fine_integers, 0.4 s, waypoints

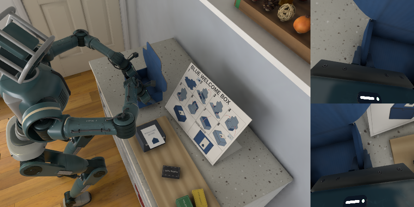R 563 -97 47, 54 0 -84, 0 -100 0, 9. L 563 113 45, 53 0 -85, 0 -100 0, 9. Base. Camera 211 -922 1093, 26 59 -77, 91 -41 0
56252,-9747,4679,30139,22,8811,941,56296,11263,4467,-30159,17,-8737,938,0,0,0

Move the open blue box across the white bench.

56232,-9680,4606,30153,71,8789,776,56285,11329,4368,-30130,-57,-8776,775,0,0,0
